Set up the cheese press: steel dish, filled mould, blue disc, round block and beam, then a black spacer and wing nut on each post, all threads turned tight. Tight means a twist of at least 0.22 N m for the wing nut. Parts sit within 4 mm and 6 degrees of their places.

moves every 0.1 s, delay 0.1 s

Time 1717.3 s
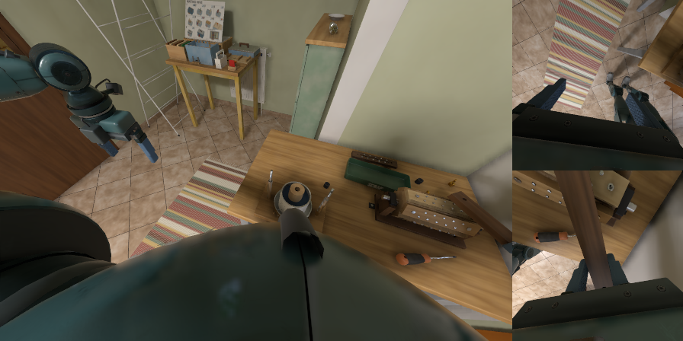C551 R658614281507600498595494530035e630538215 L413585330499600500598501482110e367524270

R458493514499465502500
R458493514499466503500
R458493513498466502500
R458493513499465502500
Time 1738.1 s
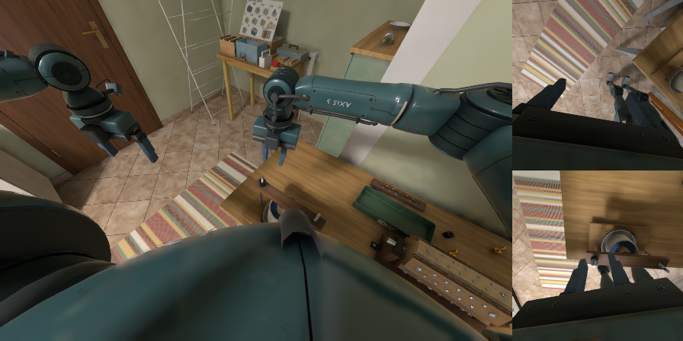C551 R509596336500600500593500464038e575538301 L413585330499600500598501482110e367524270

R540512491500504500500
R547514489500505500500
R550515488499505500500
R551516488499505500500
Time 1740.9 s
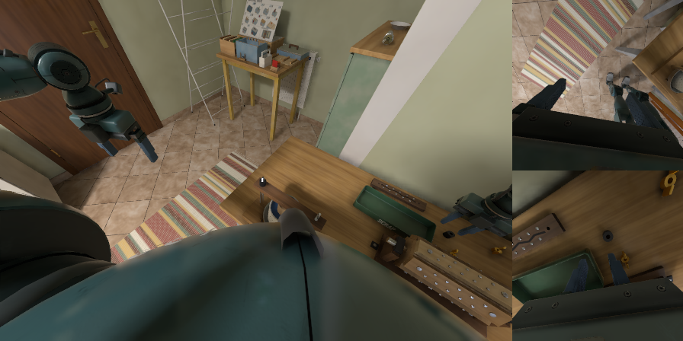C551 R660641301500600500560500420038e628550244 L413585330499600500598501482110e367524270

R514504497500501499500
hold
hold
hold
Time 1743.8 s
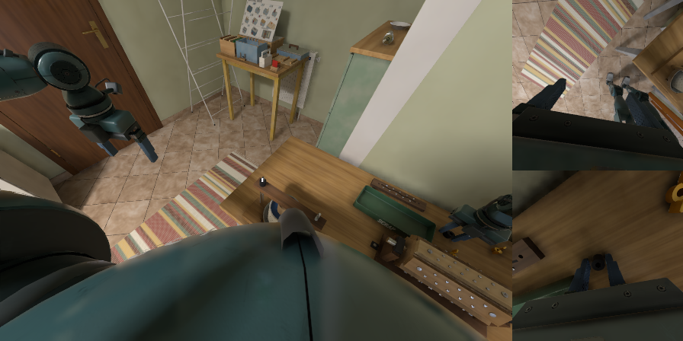C551 R667655301500600501559501419025e620563255 L413585330499600500598501482110e367524270

R500500500500500500495
hold
R500500500500500500495
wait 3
R500488500
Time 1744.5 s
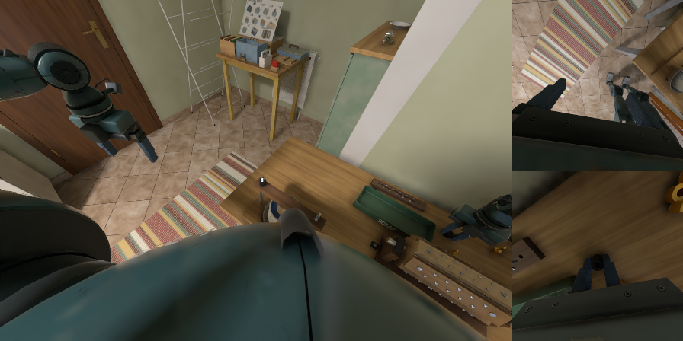C551 R667655301500600501559501419021e620563255 L413585330499600500598501482110e367524270

R499474500
R495461500
R487455500
R476457499500499501500
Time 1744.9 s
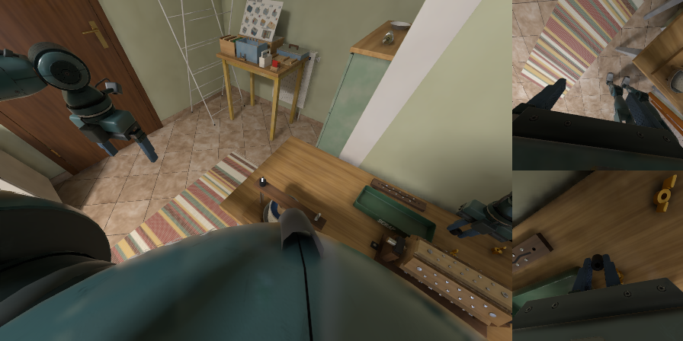C551 R666645301500600501559500419021e625555249 L413585330499600500598501482110e367524270

R465464499500497501500
R456474500499497501500
R450481500499497501500
R448485500500497501500
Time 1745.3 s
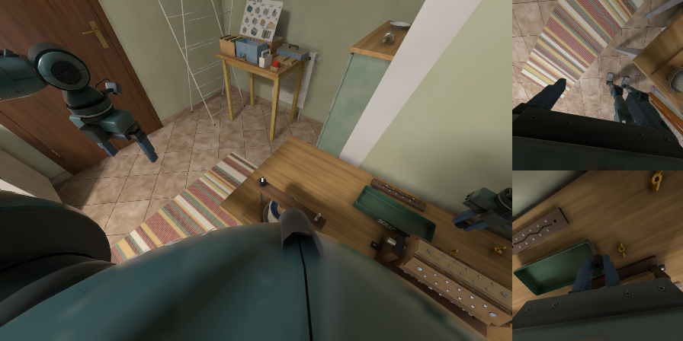C551 R652629301501600501561500421021e630545236 L413585330499600500598501482110e367524270

R448486500500497501500
R448486500500497501500
R448487500499497501500e501494499
R449487500499497501500
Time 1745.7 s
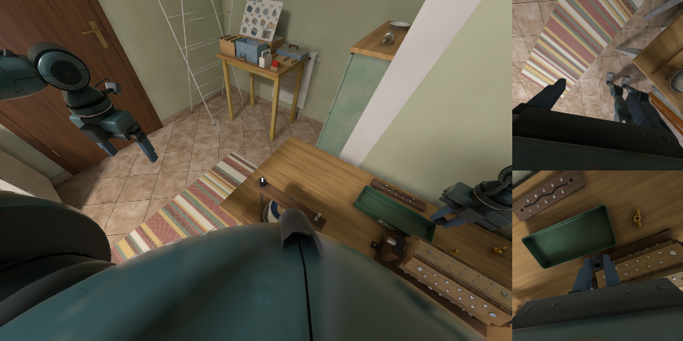C551 R630622301501600501564500423021e630542230 L413585330499600500598501482110e367524270

R449486500500496501500
R449486499500496500500
R449486499500497500500
R449486500499497501500
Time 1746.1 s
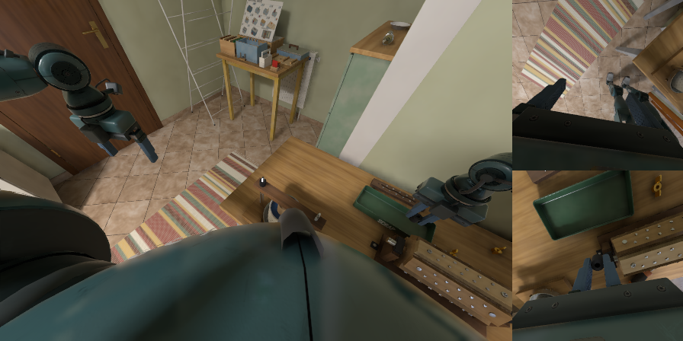C551 R607616300501600501568500427021e630541232 L413585330499600500598501482110e367524270

R449486500499497501500
R449487499500497500500
R449486499500497500500e493499532
R450486500500497501500e490497536
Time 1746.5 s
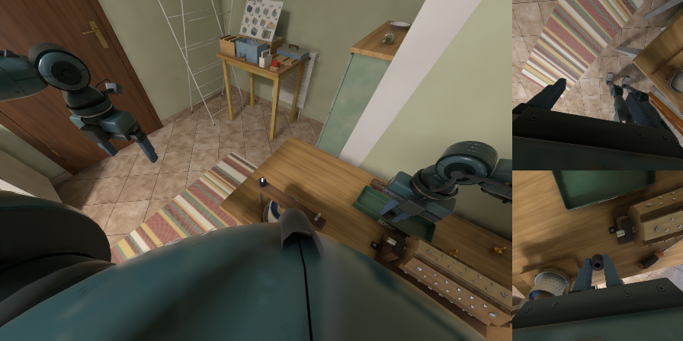C551 R584610300501600501571500430021e629542242 L413585330499600500598501482110e367524270

R450486500499497501500
R449486499499497500500
R450486500500497500500
R452487500500497500500
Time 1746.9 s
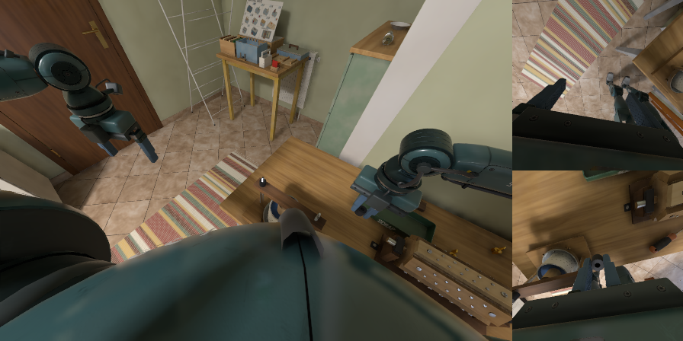C551 R562604300500600500575500433021e623541259 L413585330499600500598501482110e367524270

R455488500500497500500
R464490500
R475493499500499501500
R488497499500499501500
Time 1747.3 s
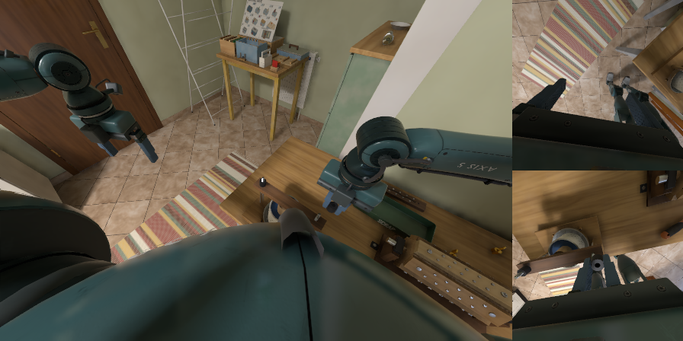C551 R543599300501600501577500436021e613541276 L413585330499600500598501482110e367524270

R497499500
hold
hold
hold
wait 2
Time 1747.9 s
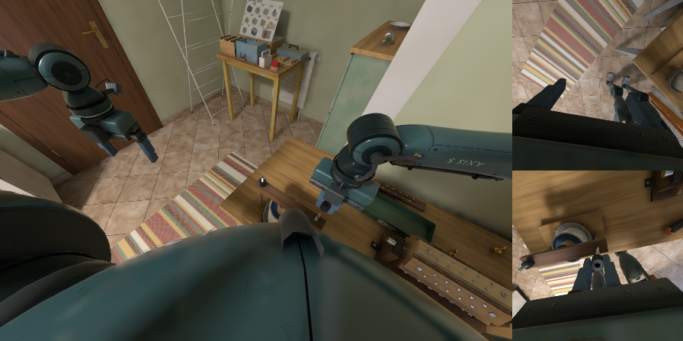C551 R539598300500600501578500437021e611541279 L413585330499600500598501482110e367524270

R499504499
R498508498
R498510499
R499510500
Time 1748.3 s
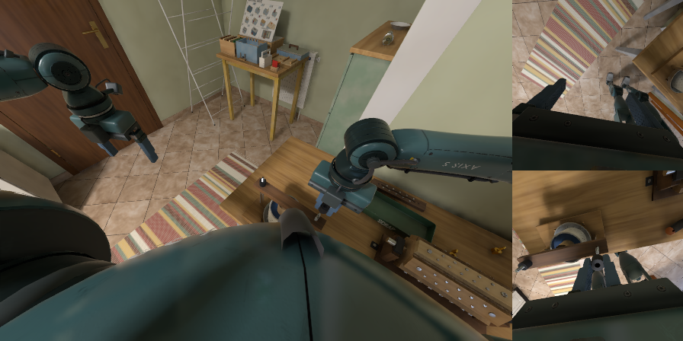C551 R539600300500600500578500437021e610542279 L413585330499600500598501482110e367524270

R500511500
R500511499
R500509500e498501501
R500506500
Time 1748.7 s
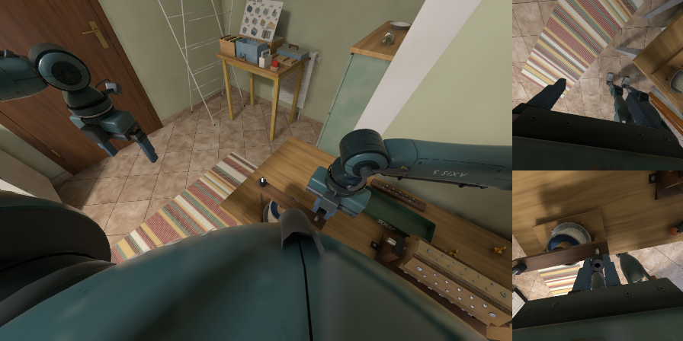C551 R539605300500600500578500437021e610545279 L413585330499600500598501482110e367524270

R500505500
R500505500
R500503500
hold
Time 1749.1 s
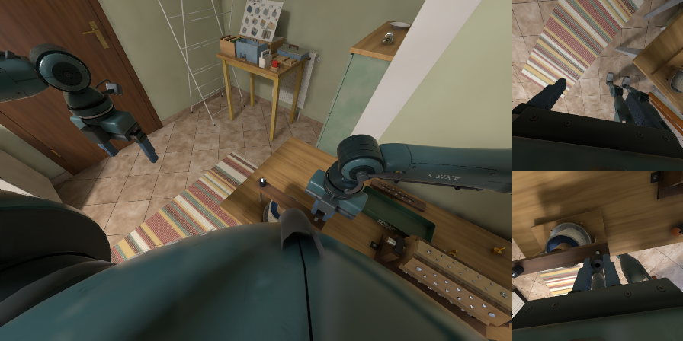C551 R539608300500600501578500437021e610545279 L413585330499600500598501482110e367524270

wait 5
R500500499
hold
R500500500
hold
R500504500
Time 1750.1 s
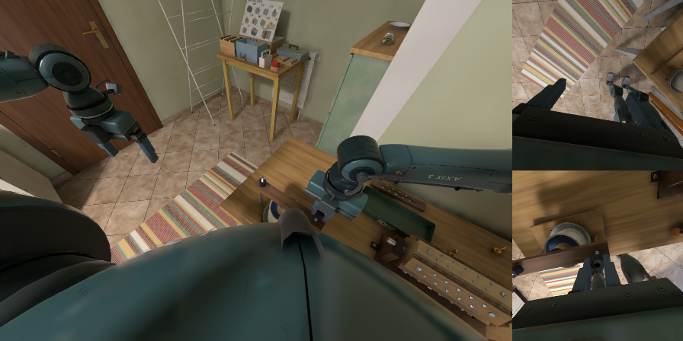C551 R539608299500600501578500437021e610545279 L413585330499600500598501482110e367524270

R500510500
R500515500
R500517500
R500514500
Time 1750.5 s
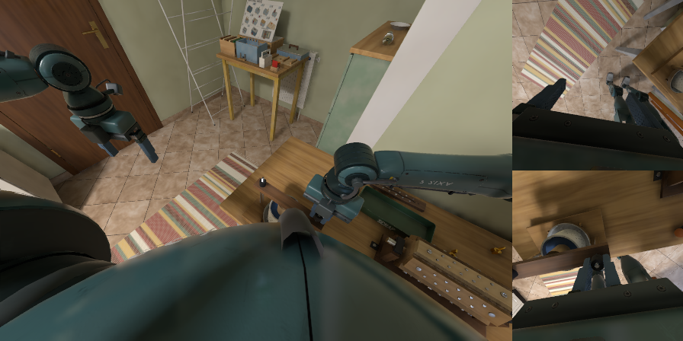C551 R539612299500600500578500437021e610547279 L413585330499600500598501482110e367524270

R500509500
R500504500500500500517
hold
hold
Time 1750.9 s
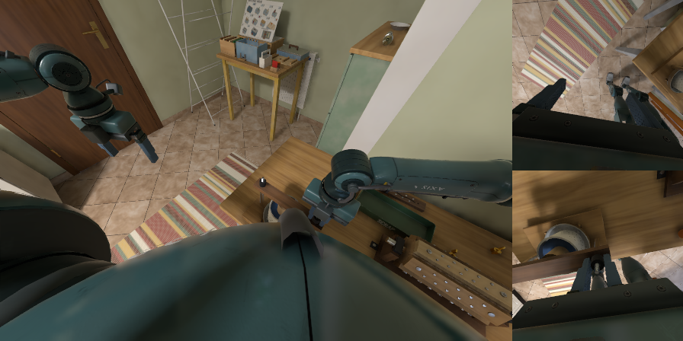C551 R539616300500600500578500437028e609549279 L413585330499600500598501482110e367524270

hold
R499500499
hold
R500500500
